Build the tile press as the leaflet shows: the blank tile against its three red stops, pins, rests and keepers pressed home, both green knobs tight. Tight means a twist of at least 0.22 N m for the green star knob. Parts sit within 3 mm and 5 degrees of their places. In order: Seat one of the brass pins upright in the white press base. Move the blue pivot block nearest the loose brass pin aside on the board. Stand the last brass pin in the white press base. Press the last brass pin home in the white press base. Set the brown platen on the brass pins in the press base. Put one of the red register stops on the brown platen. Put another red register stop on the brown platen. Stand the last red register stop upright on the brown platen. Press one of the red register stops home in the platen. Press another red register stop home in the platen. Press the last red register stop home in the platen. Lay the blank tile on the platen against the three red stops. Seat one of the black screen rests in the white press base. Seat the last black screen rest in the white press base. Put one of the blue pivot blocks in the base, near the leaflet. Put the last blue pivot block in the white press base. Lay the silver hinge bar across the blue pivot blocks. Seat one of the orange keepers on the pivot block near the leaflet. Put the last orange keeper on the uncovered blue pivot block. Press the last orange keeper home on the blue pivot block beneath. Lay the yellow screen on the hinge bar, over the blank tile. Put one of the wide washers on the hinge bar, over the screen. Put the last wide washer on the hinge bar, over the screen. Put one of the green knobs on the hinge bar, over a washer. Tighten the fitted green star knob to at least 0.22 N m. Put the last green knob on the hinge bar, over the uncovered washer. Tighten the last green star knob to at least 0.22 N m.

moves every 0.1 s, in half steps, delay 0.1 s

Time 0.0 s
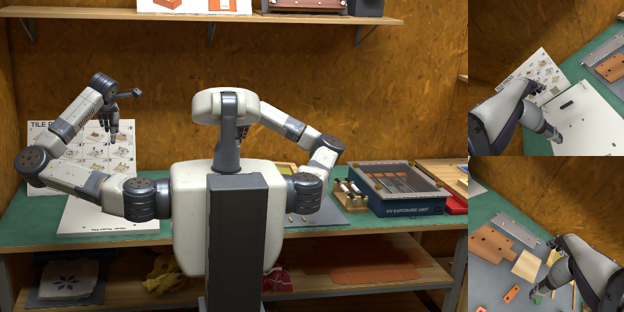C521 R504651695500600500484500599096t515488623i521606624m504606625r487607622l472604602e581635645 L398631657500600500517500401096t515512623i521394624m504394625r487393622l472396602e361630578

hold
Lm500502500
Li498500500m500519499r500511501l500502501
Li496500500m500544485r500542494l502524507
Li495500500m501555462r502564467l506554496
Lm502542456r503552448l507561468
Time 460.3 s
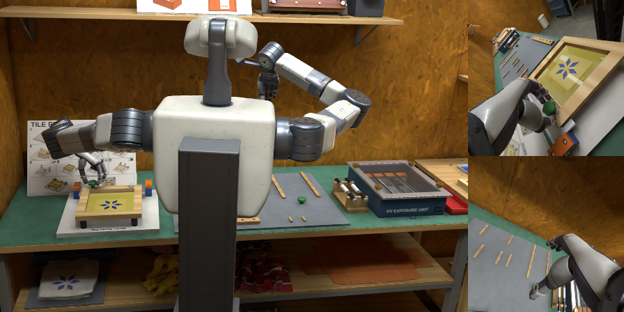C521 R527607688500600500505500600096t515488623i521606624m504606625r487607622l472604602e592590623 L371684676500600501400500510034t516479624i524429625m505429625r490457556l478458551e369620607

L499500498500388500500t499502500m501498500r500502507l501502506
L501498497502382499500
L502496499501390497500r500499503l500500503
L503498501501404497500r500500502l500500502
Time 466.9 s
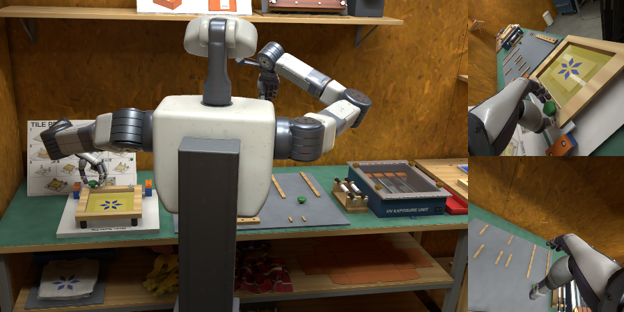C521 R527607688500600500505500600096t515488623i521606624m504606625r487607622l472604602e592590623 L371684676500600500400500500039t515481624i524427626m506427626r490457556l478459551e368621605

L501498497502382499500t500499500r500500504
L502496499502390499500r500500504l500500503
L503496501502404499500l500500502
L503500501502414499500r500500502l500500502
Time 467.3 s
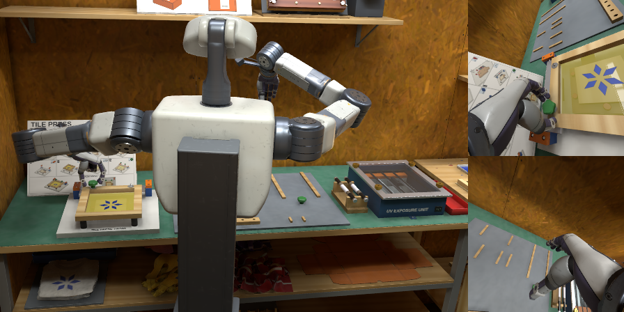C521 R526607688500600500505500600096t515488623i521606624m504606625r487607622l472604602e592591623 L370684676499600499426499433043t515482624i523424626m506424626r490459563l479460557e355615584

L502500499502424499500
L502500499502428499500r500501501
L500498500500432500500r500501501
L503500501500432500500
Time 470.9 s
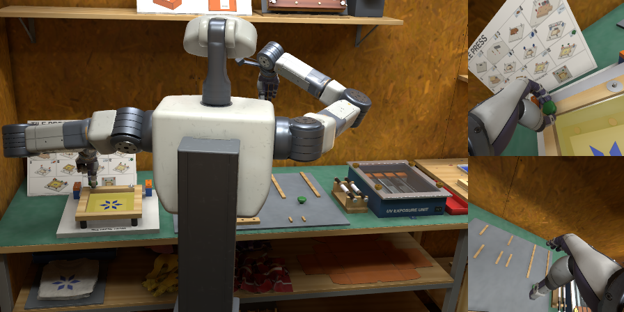C521 R527607688500600500505500600096t515488623i521606624m504606625r487607622l472604602e592590623 L371684676500600499527499404028t516476624i524432625m506432625r490459557l478459552e352610578

L497500499502570499500
L497500499501566497500
L498500501499566498500
L498500501499568498500
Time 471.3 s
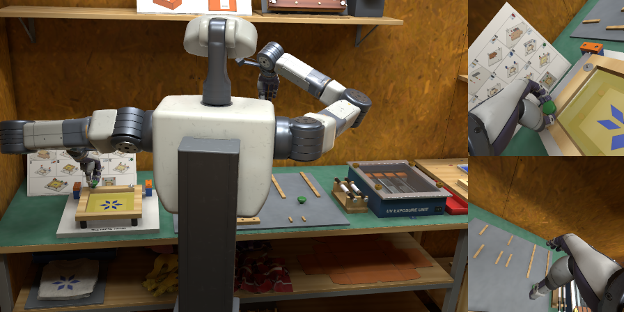C521 R527607688500600500505500600096t515488623i521606624m504606625r487607622l472604602e592590623 L371684676500600500479500402028t516475624i524432625m506432625r490458556l478458551e351608577

L498500501500572500500
L498500501499576498500
L498500501499590498500
L498500501499606498500
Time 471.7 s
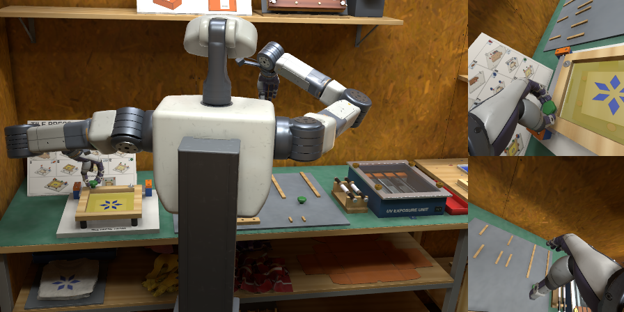C521 R527607688500600500505500600096t515488623i521606624m504606625r487607622l472604602e592590623 L371684676499600500437499422028t516475624i524432625m506432625r490458556l478458551e354612581

L500500500500616500500
L500500500500618500500t500479494i499511497m500510496r500499500
L500500500500596500500t500491498i499505499m500504499
L500500500498568501500t500501500i500499500m500499500r500501500
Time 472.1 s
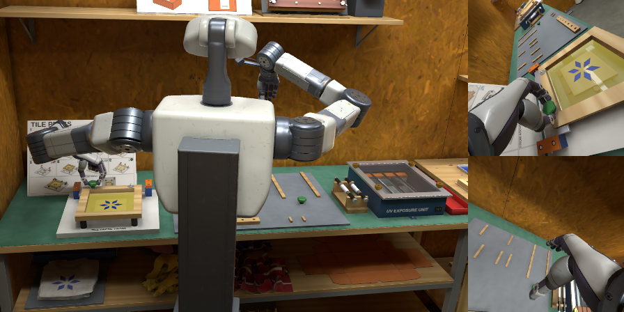C521 R527607688500600500505500600096t515488623i521606624m504606625r487607622l472604602e592590623 L371684676500600501401500483028t516475624i524432625m506432625r490458556l478458551e364620599

L500500500498528501500t500503500i500497500m500497500r500501500
L500500500498494501500t499504500i500495500m500495500
L500500500498448501500t499505500i500493500m500493500r500500503l500502503e459498447
L499500498500412500500t499504500i500495500m500495500r500501503l500501503
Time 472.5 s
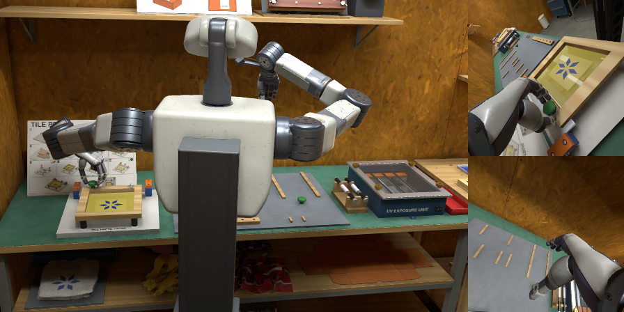C521 R527607688500600500505500600096t515488623i521606624m504606625r487607622l472604602e592590623 L371684676500600500400500509034t516479624i524429625m506429626r490458556l478458551e370620607

L498500496500388500500t499502500i500498500r500501507l501502505
L499498498502382499500l500501503
L502498499502390499500l500500503e449452407
L503498501502404499500r500500502l500500503
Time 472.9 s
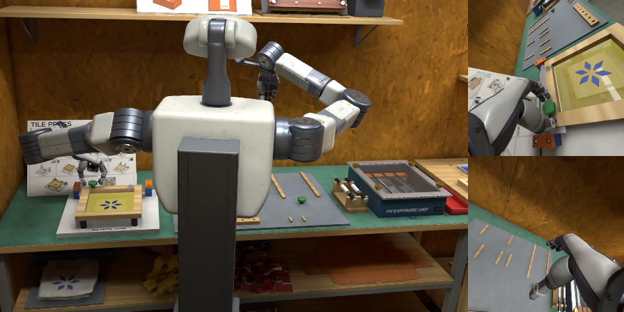C521 R526607688500600500505500600096t515488623i521606624m504606625r487607622l472604602e592591623 L370684676499600499415499447043t515482624i524424626m506424626r490460562l478460556e357618588

L503500501502414499500r500500502l500500502
L501500502502422499500
L500500500502430499500r500500502l501501501
L502500499502434499500
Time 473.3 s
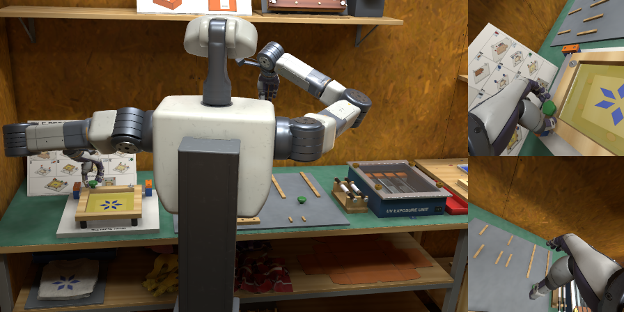C521 R527607688500600500505500600096t515488623i521606624m504606625r487607622l472604602e592590623 L371684676499600499460499409043t515482624i524425626m506424626r490459565l478460558e352610578

L502500499499432498500
L500500500500430500500l500500501
L499500503500426500500
L499500503500420500500
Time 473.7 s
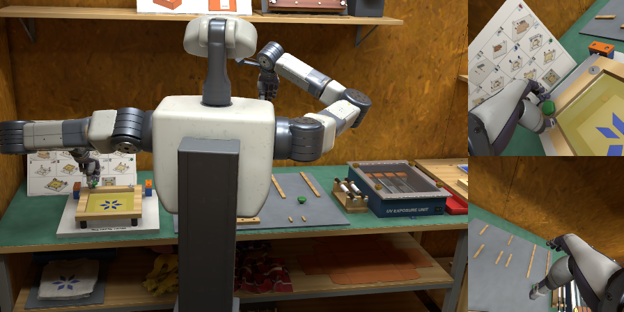C521 R527607688500600500505500600096t515488623i521606624m504606625r487607622l472604602e592590623 L371684676500600499503499400043t515482624i524425626m506424626r490460566l479461559e351608577

L499498503500406500500
L499498503501392502500
L499498503501382502500
L501500502501380502500
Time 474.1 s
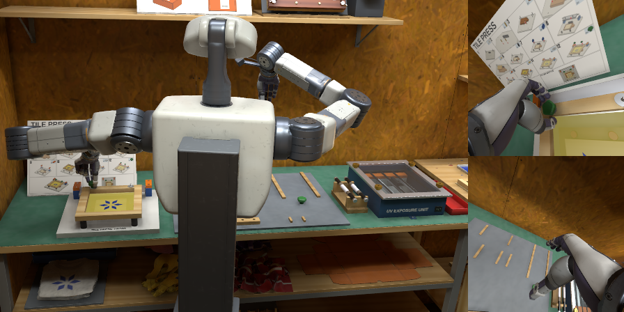C521 R527607688500600500505500600096t515488623i521606624m504606625r487607622l472604602e592590623 L371684676501600500559499420043t515482624i524425626m506424626r490460566l479461560e354614581

L501500502500380500500
L500502500498380501500
L502500499497382499500e572544584
L504502498497386499500t500495500i500505500m500506500
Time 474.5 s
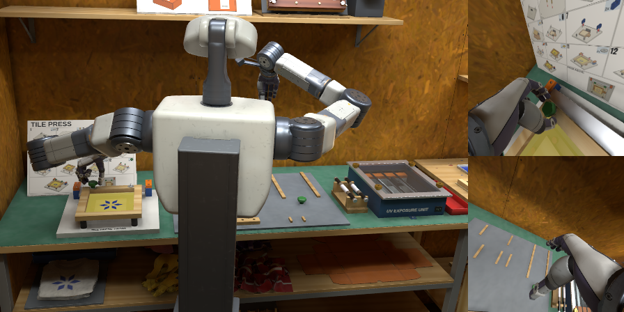C521 R527607688500600500505500600096t515488623i521606624m504606625r487607622l472604602e592590623 L370684676500600501599500486043t515482624i524425626m506424626r490460566l479461560e364626595

L502500499498412501500
L502502499498442501500t500495500i500506500m500506500
L500500500498472501500t500496500i500506500m500506500
Lt500496500i500506500m500501500
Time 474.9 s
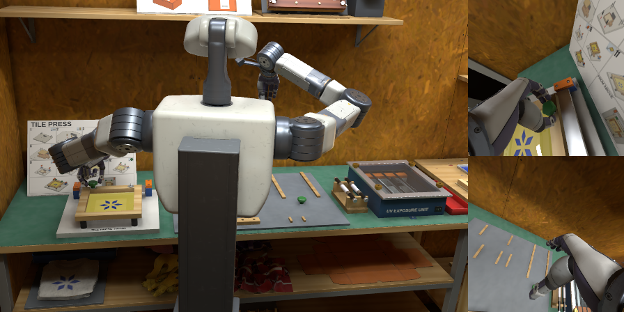C521 R527607688500600500505500600096t515488623i521606624m504606625r487607622l472604602e592590623 L371684676500600500589500545033t515478624i524430626m506429626r490460566l479461560e375631607

Lt500499499i500501499m500502499
Lt501489497i499505498m500505497r500500498l500500498
Lt502480494i498509497m500510496r500500497
Lt503471491i498514496m499514495l501500497
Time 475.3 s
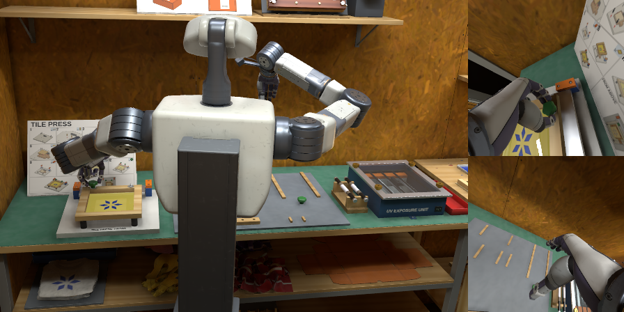C521 R527607688500600500505500600096t515488623i521606624m504606625r487607622l472604602e592590623 L371684676500600500587500549030t515477624i524432625m506431625r490460566l479461560e376632608

Lt503471491i498515496m499515495r500500497l501499497
L500500500502514499500t503471490r500500497
L500500500500534500500i498516495m500515494l500500498
L500500500500552500500r499500497l500500498
